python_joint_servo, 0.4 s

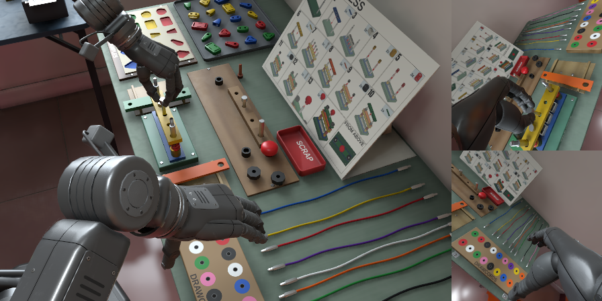R joints 126 73 -94 128 -96 74 -137, 438 -256 246, 0 0 -100, 97 25 0, 96, tips 15 -12 123, 21 106 124, 4 106 125, -13 107 122, -28 104 102. L joints 127 61 -121 131 66 -48 50, 447 176 131, 2 1 -100, -87 50 -1, 6, tips 15 -34 124, 24 -55 125, 6 -55 126, -10 -43 56, -22 -42 51. Torso joints 174. Camera 377 -574 784, 18 64 -74, 96 -28 -1
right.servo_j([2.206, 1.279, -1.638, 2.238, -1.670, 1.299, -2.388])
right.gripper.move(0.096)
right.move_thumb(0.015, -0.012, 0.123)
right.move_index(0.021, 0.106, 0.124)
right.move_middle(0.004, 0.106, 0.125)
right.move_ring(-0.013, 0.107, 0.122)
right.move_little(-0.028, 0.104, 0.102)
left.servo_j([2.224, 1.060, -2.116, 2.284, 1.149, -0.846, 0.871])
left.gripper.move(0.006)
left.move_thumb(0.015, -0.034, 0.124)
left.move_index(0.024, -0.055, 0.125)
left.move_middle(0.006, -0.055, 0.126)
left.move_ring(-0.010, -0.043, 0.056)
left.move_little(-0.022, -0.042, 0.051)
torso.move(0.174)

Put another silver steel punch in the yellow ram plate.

left.servo_j([2.197, 1.058, -2.120, 2.289, 1.098, -0.840, 0.897])
left.gripper.move(0.000)
left.move_thumb(0.015, -0.044, 0.121)
left.move_index(0.023, -0.049, 0.123)
left.move_middle(0.006, -0.049, 0.124)
left.move_little(-0.021, -0.042, 0.051)
